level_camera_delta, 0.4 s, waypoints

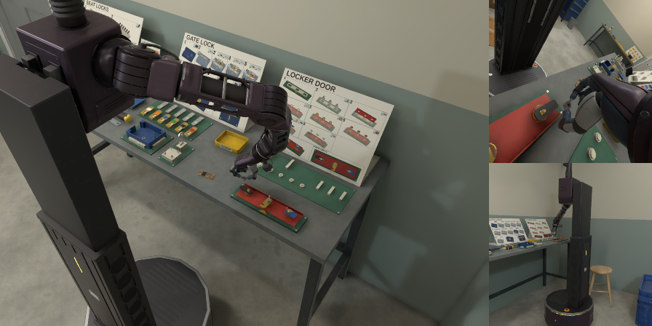R 0 941 931, 0 100 0, -97 0 25, 13, tips 14 21 90, 15 57 92, 5 38 54, -9 35 48, -18 34 44. Base. Camera 1803, 0 68 73, 100 0 0

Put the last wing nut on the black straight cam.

R514508470499471500487t500502499i500495499m500500500r500500500l500500500 B500500500
